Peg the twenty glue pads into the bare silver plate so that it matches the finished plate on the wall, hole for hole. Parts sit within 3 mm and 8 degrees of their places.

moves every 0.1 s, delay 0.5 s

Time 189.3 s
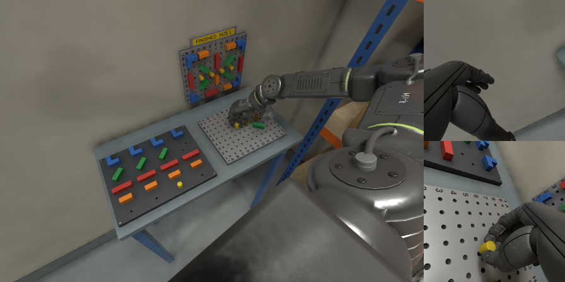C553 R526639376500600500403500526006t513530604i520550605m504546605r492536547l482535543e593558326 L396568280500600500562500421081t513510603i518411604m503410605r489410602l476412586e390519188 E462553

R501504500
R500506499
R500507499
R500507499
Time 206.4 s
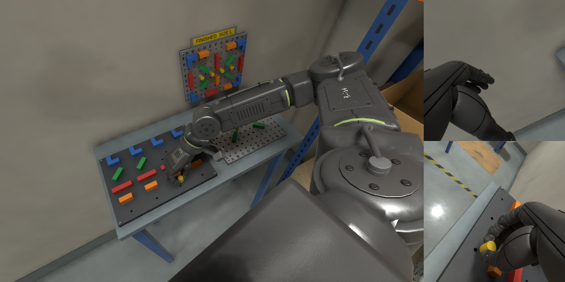C553 R480636320500600500413500450007t513530604i520550605m505549605r492534551l482533546e568565340 L396568279500600500562500421081t513510603i518411604m503410605r489410602l476412586e390519188 E461553

R536499547t500512496i499493498m500492497
R536500547m500493497r500501499l500501499
R535500547i499494498m500494497
R536502547t500514495i498493497m499492496r500501499
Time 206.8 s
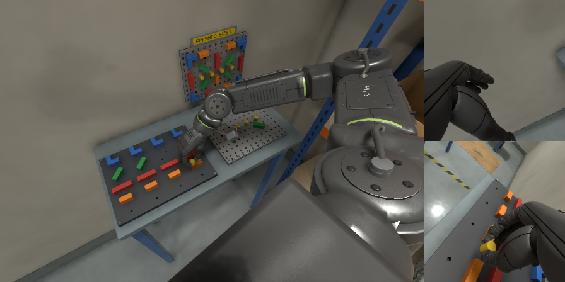C553 R490630334500600500413500450007t513530604i520550605m505549605r492534549l482533544e576561337 L396568279500600500562500421081t513510603i518411604m503410605r489410602l476412586e390519187 E462553

R535504546t501515494e500499500
R531509541t501517494i498492497m500491496r500501500e495500503
R526513535501500500500
R520516526i499491497
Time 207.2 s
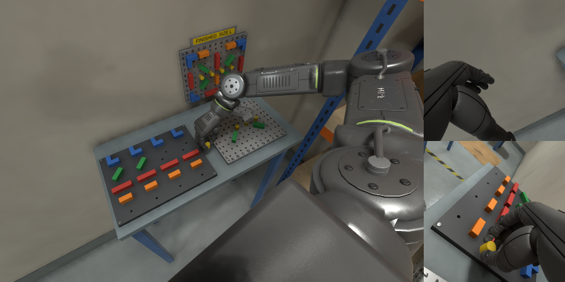C553 R501630349500600499413500450007t513530604i520550605m505549606r491535547l482534543e582560334 L396568280500600500562500421081t513510603i518411604m503410605r489410602l476412586e390519187 E462553

R515517518
R509516511t500514495i499492497m499492496
R505514505t500511496i498494498m499493497
hold
